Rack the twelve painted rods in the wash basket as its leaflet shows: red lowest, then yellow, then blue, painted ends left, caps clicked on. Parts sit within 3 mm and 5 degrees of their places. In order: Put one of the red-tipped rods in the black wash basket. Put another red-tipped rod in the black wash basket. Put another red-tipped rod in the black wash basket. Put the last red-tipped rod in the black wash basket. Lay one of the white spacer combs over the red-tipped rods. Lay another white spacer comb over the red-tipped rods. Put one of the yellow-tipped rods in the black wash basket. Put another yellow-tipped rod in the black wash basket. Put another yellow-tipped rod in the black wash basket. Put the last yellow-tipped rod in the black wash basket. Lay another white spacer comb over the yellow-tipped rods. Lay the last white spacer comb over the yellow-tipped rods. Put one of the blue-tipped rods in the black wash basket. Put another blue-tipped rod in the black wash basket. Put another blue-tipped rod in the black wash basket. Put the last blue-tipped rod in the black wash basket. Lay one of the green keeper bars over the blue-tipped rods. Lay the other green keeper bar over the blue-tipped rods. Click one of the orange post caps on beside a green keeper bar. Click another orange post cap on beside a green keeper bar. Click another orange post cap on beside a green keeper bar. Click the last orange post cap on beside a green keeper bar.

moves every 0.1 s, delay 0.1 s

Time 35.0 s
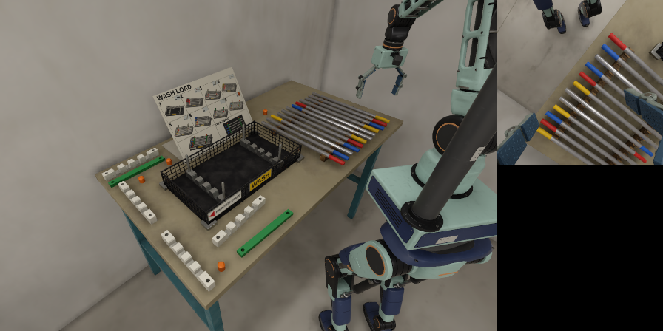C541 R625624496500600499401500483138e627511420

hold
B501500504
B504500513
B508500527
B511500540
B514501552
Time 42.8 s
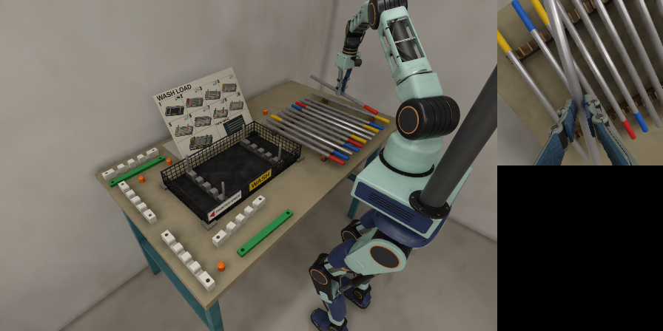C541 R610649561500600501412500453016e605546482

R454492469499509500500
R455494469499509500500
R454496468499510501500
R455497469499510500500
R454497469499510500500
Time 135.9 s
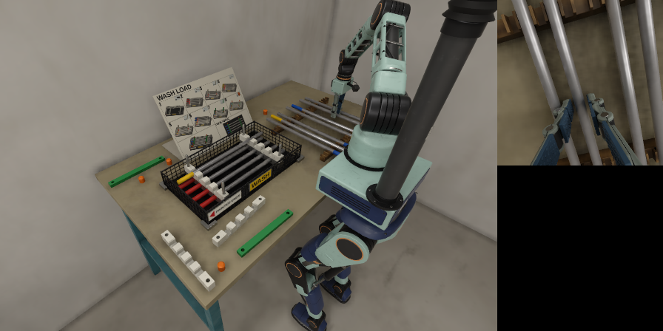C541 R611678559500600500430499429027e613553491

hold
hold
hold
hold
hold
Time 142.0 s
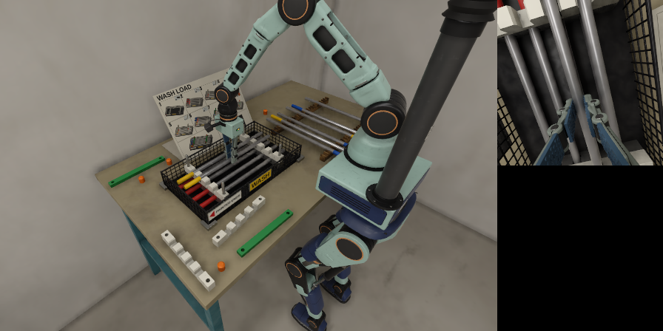C541 R484673461501600500429501570016e533533441

hold
hold
hold
R500501500500500500514
R500501500500500500511
hold
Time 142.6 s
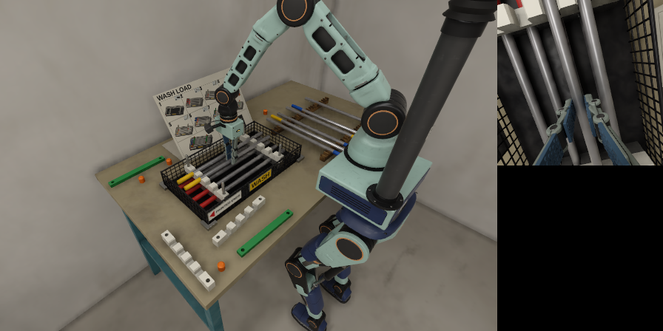C541 R483674462501600500429501570023e533534441

hold
R501496500500499500500
R502489500500496500500
R505479503500491500500
R511471508500486500500
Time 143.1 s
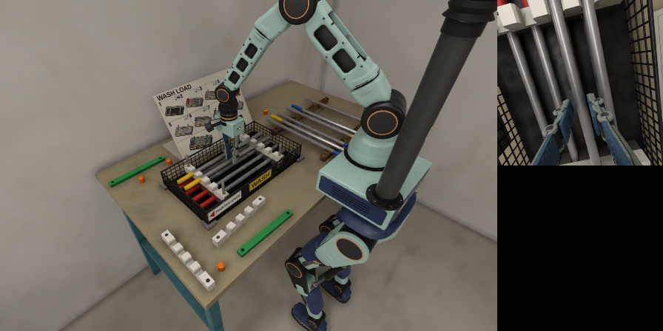C541 R484670462501600500426501567027e534533441

R521470514500484500500
R531475522500482500500
R539485527499482499500
R543493530499483499500
R544498531500484499500
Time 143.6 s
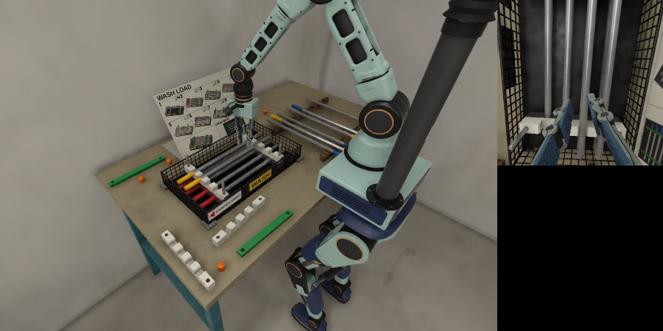C541 R499658472500600500409500541027e548523444

R545500532500484500500
R545500532500484500500
R546500532500483499500e528497517
R545500531500483499500
R545500532500484499500
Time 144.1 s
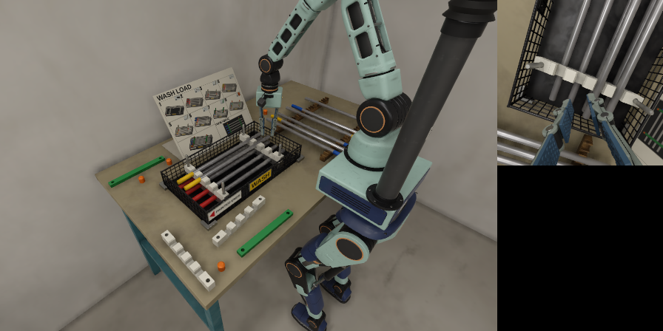C541 R523658489500600499401500511027e563520453

R546500532500484500500
R545500531501483500500
R546500532501483499500
R544500531500484499500
R545500532500484499500
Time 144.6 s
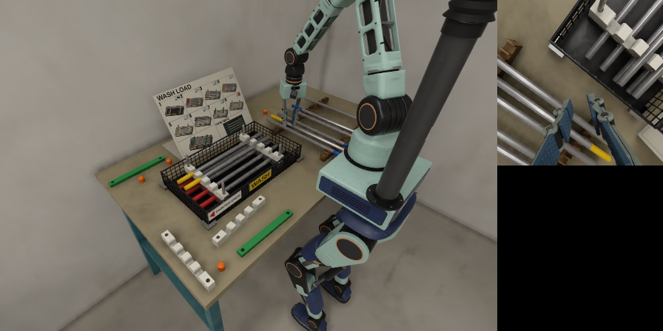C541 R547658507500600500402500480027e577520460

R545500531500484500500
R544500530500484500500
R545500532501483499500e530508514
R546500532501484499500e529510513
R545501531500487500500
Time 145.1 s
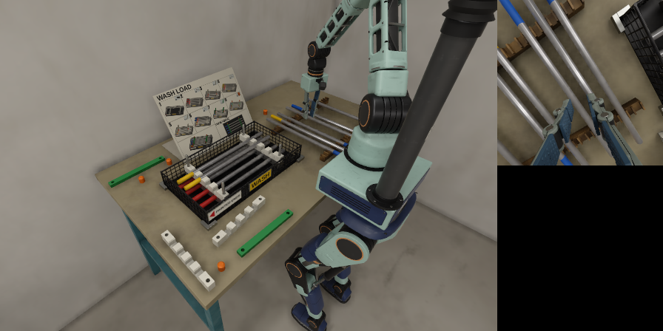C541 R571658524500600499413500451027e593523468

R542503529500487500500
R539507527501485499500
R528509519501486499500
R515508510500490500500
R504505504500494500500
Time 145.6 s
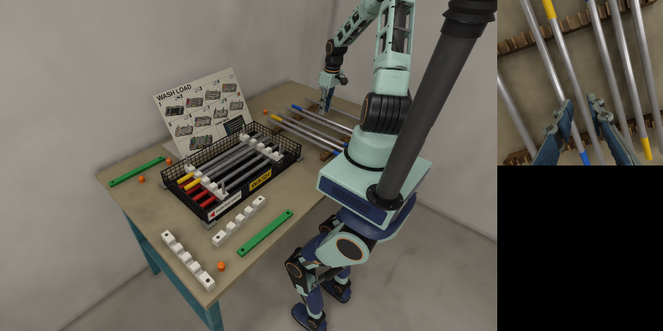C541 R590661537500600499427499431027e605530475

hold
hold
hold
hold
R500508499
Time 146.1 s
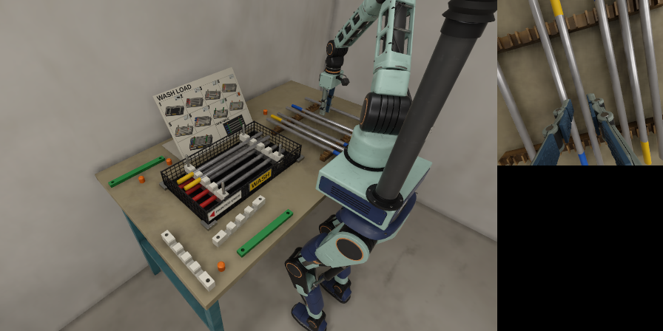C541 R590662538500600499430499429027e606532476

R500517499
R500525499
R500527500
R500525500
R500520500501500500500
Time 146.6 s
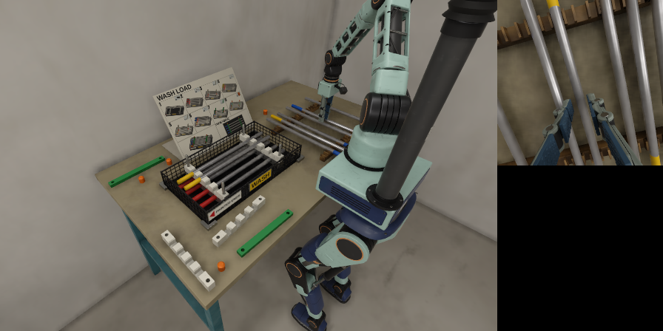C541 R590673537500600499430499429027e606536481

R500514500
R500509499
hold
R500501500
hold
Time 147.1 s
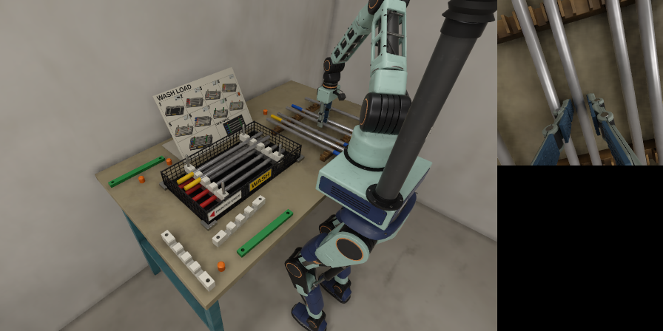C541 R590678537500600500430500429027e605540484

R500500500500500500472
hold
hold
hold
hold
hold
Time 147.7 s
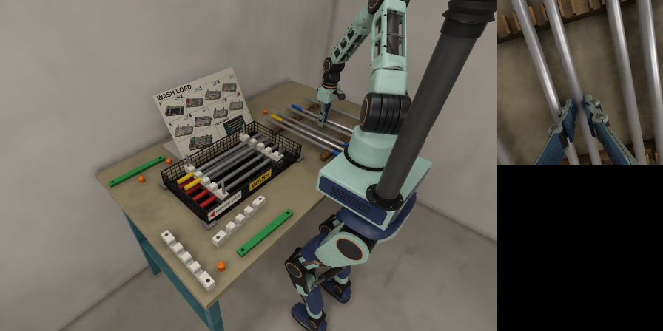C541 R590678537500600500430500429016e605540484

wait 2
R500491500
R500481500
R500463501500503500500
R498450499500507500500
R492450494501512500500
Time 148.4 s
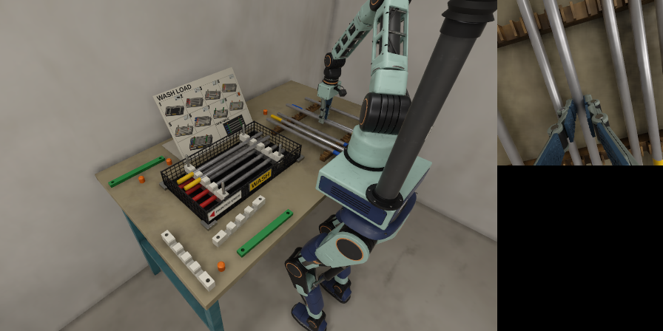C541 R590671537500600499429499430016e606536480

R484457487501516500500e490474475
R475466479500518500500
R468475474500517500500
R462485469500516500500
R458491466499515500500
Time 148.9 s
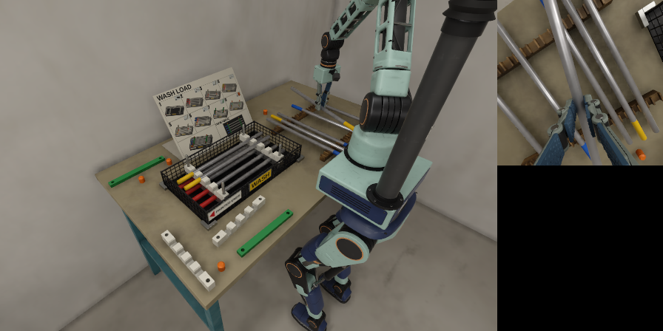C541 R580651529500600500411500454016e599522466

R457495464499515500500
R456497464499516501500
R457497465500515501500
R457497465499515500500
R457497464499516500500
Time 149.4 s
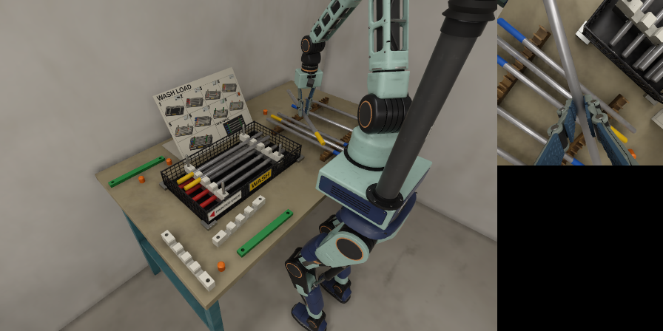C541 R558650510500600501401501484016e586516456

R457498464499516501500
R457498463500515501500
R457497464500515500500
R457497465499515500500
R457497464499516501500e483502492
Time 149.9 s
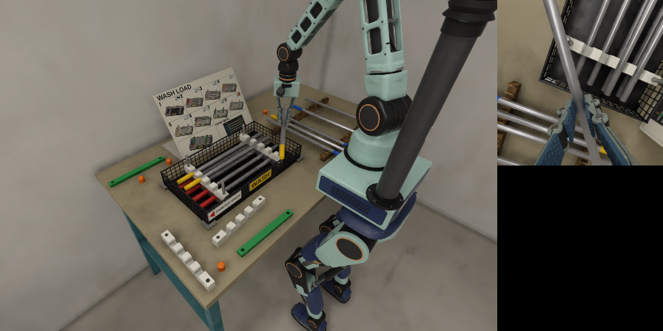C541 R535650490501600501401501515016e574514448

R457498464499516501500e483502492
R457498464500515501500e481503491
R457497464500514501500e479505489
R458497464499512501500
R457499464499512501500
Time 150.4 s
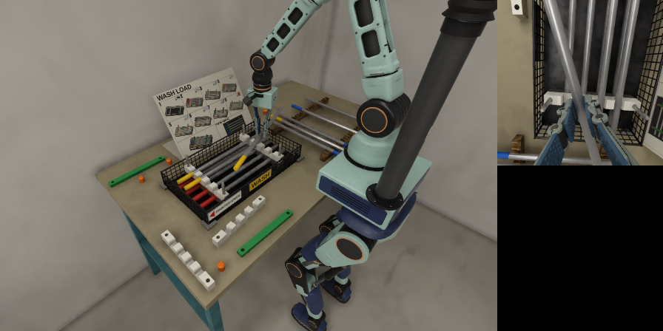C541 R511650471502600501410501544016e563515442

R459502466500513501500
R466506472500515501500
R477509480499515501500
R488512490499511501500
R496511498500505501500
